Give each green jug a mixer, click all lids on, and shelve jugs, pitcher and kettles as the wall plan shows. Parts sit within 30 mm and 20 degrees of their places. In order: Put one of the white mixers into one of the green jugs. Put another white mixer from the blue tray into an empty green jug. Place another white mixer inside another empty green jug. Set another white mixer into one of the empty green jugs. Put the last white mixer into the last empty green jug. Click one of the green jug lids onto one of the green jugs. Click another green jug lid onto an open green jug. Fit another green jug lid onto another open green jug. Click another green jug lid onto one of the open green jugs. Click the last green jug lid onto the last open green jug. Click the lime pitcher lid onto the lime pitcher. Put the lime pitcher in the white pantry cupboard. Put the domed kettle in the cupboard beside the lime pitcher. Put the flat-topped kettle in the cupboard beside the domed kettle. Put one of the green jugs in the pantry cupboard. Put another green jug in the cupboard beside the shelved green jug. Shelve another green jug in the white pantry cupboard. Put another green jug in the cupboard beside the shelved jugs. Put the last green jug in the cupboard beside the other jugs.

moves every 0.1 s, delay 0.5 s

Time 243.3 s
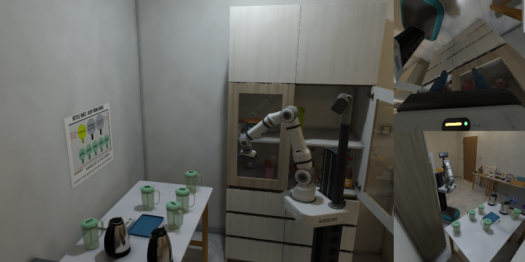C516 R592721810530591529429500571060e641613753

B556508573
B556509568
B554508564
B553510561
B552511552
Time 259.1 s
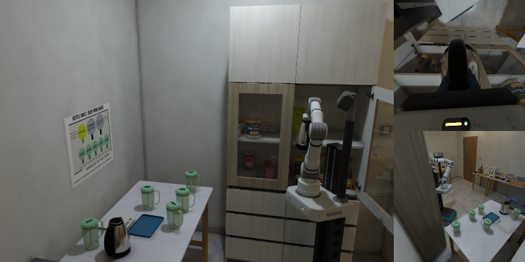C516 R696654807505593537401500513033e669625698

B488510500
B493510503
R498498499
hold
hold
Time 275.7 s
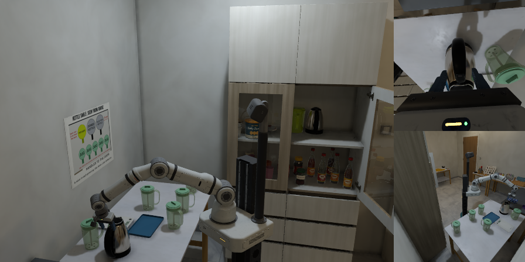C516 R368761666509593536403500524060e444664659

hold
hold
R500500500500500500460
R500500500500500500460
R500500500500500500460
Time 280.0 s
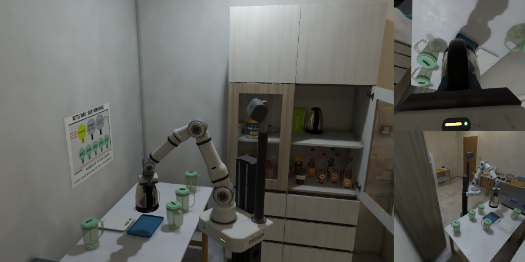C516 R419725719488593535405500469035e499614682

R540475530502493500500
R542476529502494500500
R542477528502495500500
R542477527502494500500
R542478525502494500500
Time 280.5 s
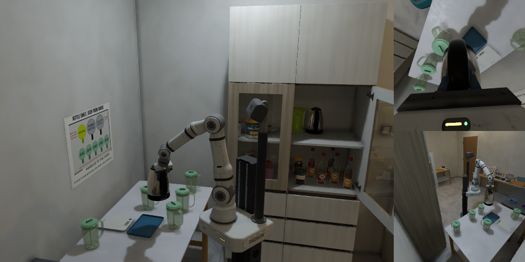C516 R437713733484593533410500456035e522608680

R543477523502494500500
R544475519501494500500
R545473516501494500500
R545471510502494501500
R544469504502493501500
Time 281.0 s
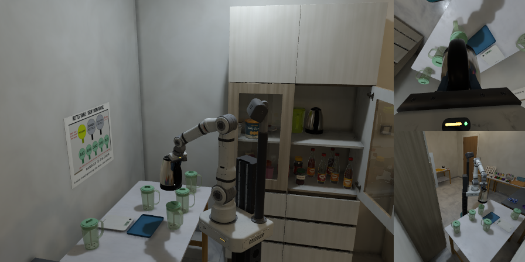C516 R461700749480593531417500444035e536608673

R542466495502492501500
R540464487502492500500
R537464479502493500500
R535464474502494500500
R532464471501495500500
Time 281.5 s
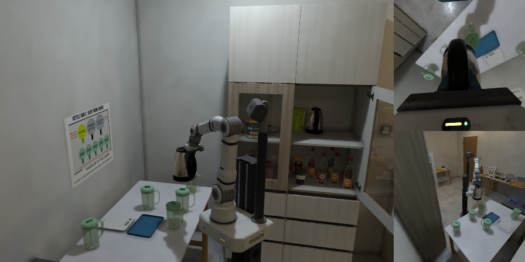C516 R484688758476593528424500435035e541609661

R529465469501496500500
R525466470501497500500
R522469473501498500500
R516475481
R509484489502499501500
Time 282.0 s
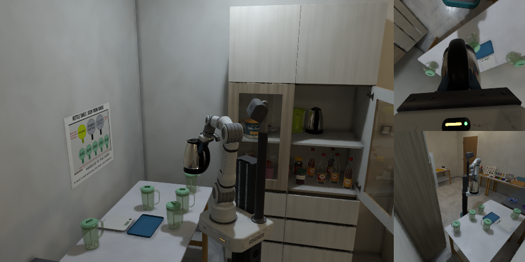C516 R504671750472593525434500425035e540613644

R504492495
R501496498501500501500
hold
hold
R500498500500500502500
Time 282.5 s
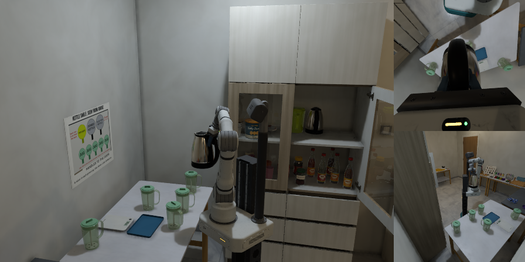C516 R517655736472593523438501421035e533618630

hold
hold
B497500499
B493500497
B489500495
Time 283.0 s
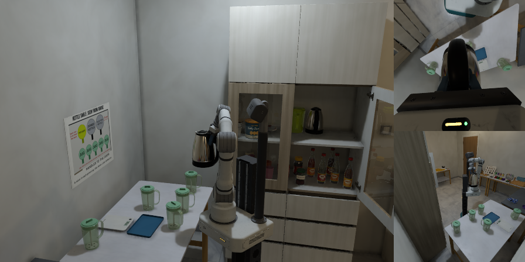C516 R518654735471593524439501421035e532619629

B485500492
B482500488
B478500485
B474501484
B471501482
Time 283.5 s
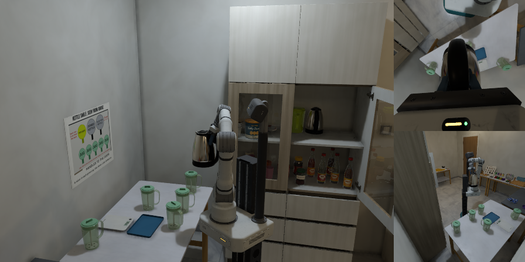C516 R519654735471593523439500421035e532619630

B468501481
B464501480
B461501479
B459501477
B457501475
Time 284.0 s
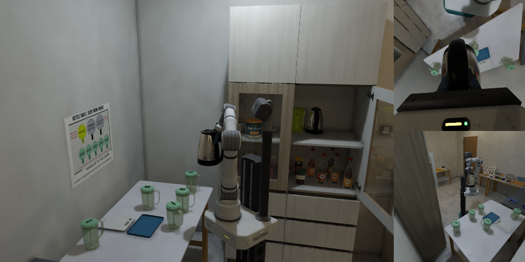C516 R527654741471593524437500422035e539619637

R499498500 B454502474
B451502473
B449502473
B448503472
B446503471
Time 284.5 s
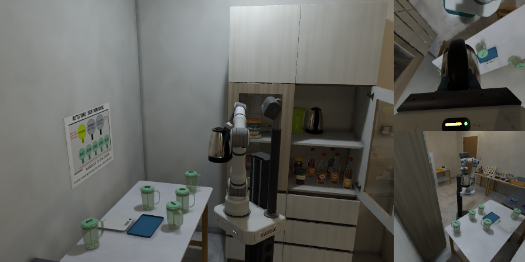C516 R546654755473593525433500426035e551619648

B445504472
B444504473
B443504474
B442504476
B442504478
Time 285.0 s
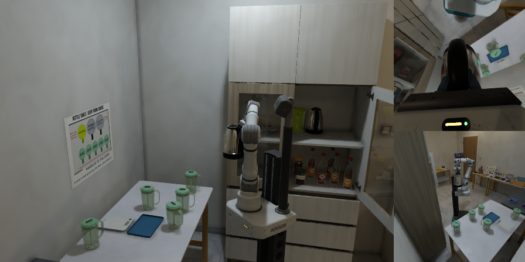C516 R569654768474593527428500431035e568618664

B443503478
B442504480
B443504481
B443504481
B444503482
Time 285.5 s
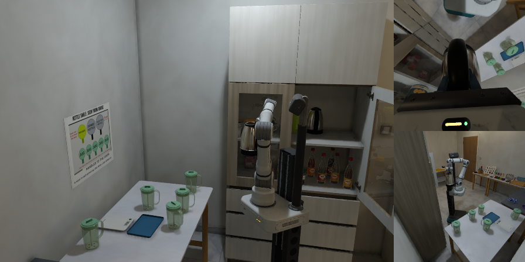C516 R600654784477593530421500439035e589618680

B445504483
B447504484
B449504485
B451504487
B453504488
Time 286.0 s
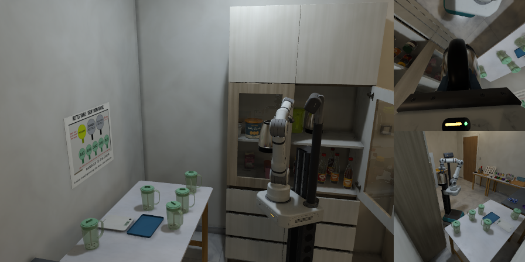C516 R636654797480593532415500447035e612618694

B455504488
B458504490
B461504492
B464504494
B468504496
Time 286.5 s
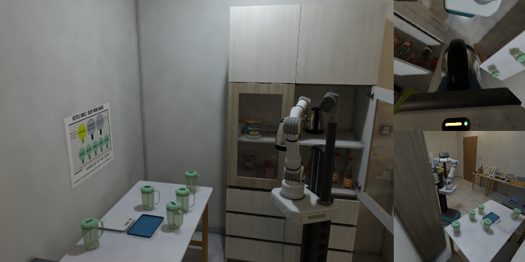C516 R667654806483593533411500454035e634618704

B471504497
B475504500
B478504502
B482504502
B485504502
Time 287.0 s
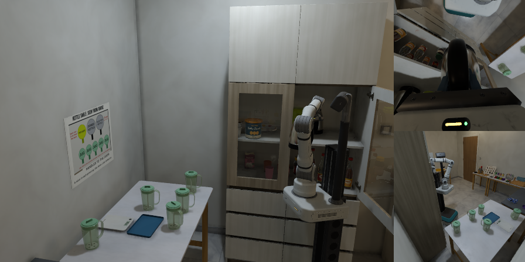C516 R692654811485593534408500460035e653618712

B489505502
B493505501
B497505501
B499505498
B500505490
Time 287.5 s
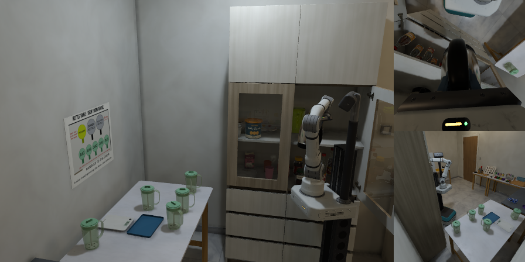C516 R707654813487593535407500464035e665618716

B498505476
B496505457
B493505440
R501498500 B491506428
B490506417
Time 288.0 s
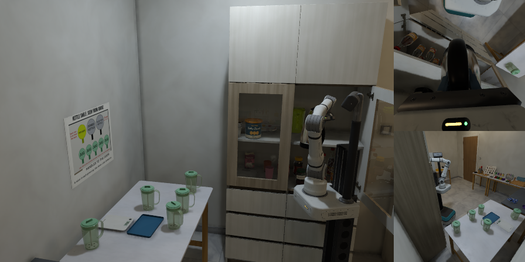C516 R712654814487593535407500464035e669618717

B490506411
B489507407
B488509405
B489509405
B491508409
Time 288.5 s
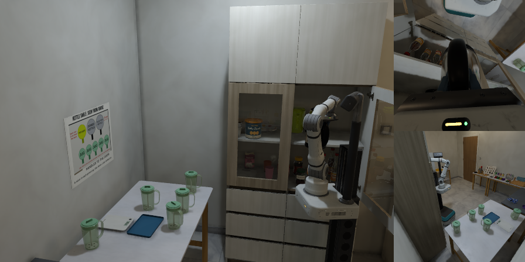C516 R722654813491593536403500475035e668618722

B491511417
B491514432
B495512445
B497512456
R497499506501500500500 B497515473
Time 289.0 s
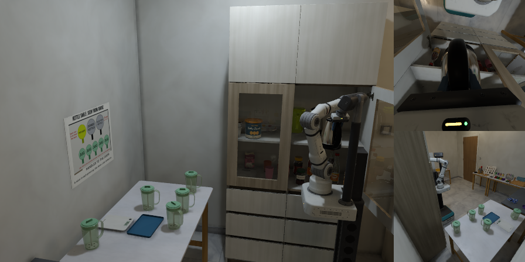C516 R744653808501593538400500502035e667618735

hold
hold
hold
hold
hold
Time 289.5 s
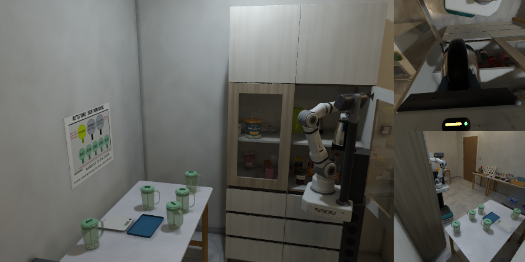C516 R758653802508593536402500522035e668618746

hold
hold
hold
hold
hold
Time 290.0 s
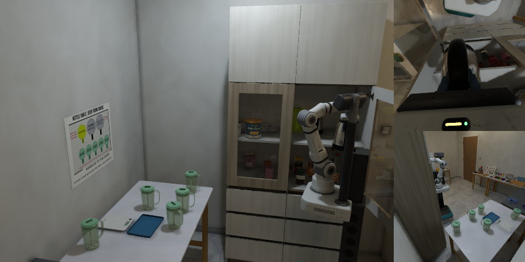C516 R759654802509593536403500524035e668618747

R501498506 B500500500
R503498514
R505497529
R511497540
R514497549
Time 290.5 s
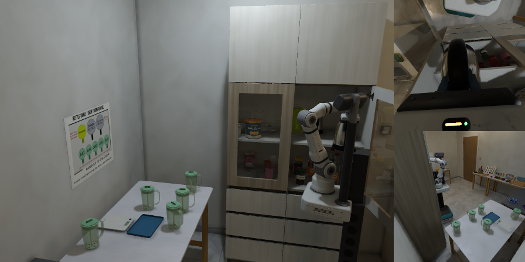C516 R759654801509593536403500524035e668618747

R512497554
R511497557
R513497557502499500500
R514497556
R513497556
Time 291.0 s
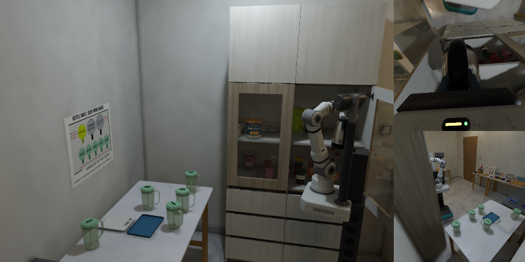C516 R761654812509593536403500525035e676615744

R513496556
R514496556
R514496554
R513497553
R512497552
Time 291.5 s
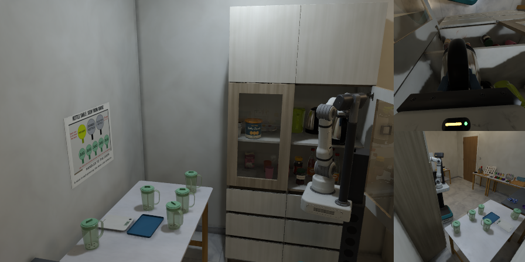C516 R768653838509593536403500524035e699609751

R512498550
R512497549
R512497547
R512497546
R511498546
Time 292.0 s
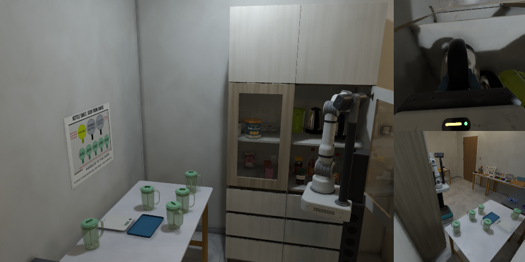C516 R775653869509593536403500524035e716608771

R511497546
R511498545
R510501538
R507504529
R503506515
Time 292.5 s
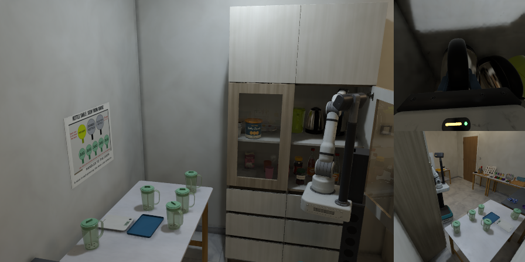C516 R781653894508593536403500524035e728614793

R501508505500500500525
R500505500
hold
hold
R500501500
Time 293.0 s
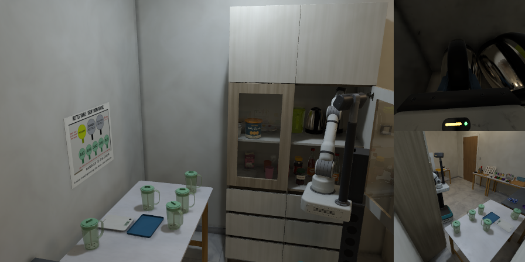C516 R786655914508593536403500524035e738626814

hold
hold
hold
R498500494
R496499485
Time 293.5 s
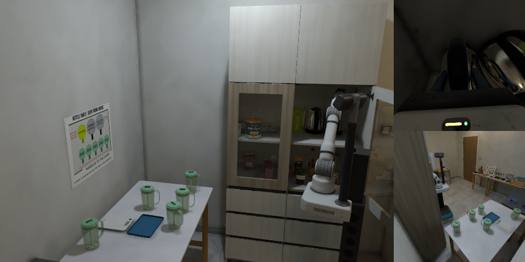C516 R786657916508593536403500524060e738627816

R493497471
R490497460
R488499451
R487502446
R486505444
R486507444
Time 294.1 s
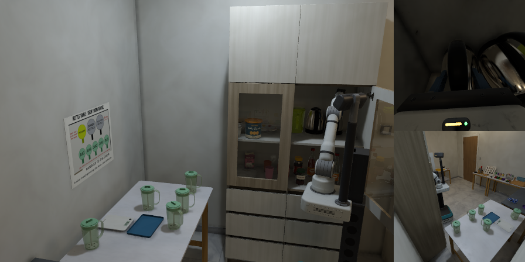C516 R786658915508593536403500524060e737624812

R486509445
R487509446
R487509446
R486509445
R483510446499499501500
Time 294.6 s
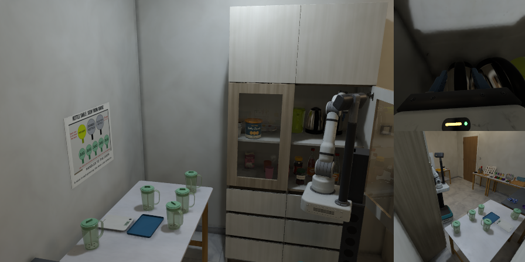C516 R781657892509593537403500524060e726612788

R479512450497497502492
R471517463494492505500
R463522477492488507500
R456524491492485508500
R452524500493483507500
